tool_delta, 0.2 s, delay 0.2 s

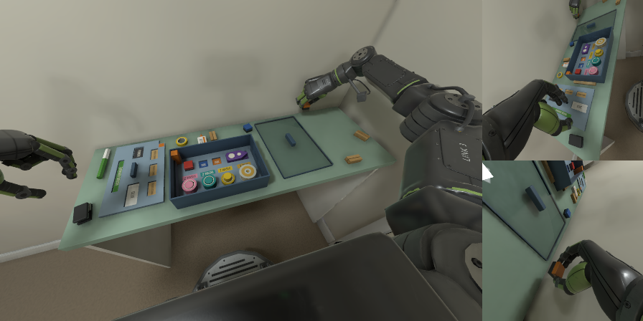R 277 388 614, -4 87 50, -98 7 -20, 25, tips 15 27 124, 23 67 125, 6 67 125, -10 40 60, -21 39 55. L -355 262 155, 0 100 -1, -48 -1 -88, 35, tips 15 -22 124, 24 -71 125, 6 -72 125, -10 -40 66, -22 -39 59. Base. Head -15 52. Camera 1266, 0 79 62, 100 0 0

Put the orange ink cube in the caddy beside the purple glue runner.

R515583451500499499485t501517496i499491498m499491497r500501497l500501497 L500500500500500500501t500500500i500500500m500500500r500500500l500500499 B500500500
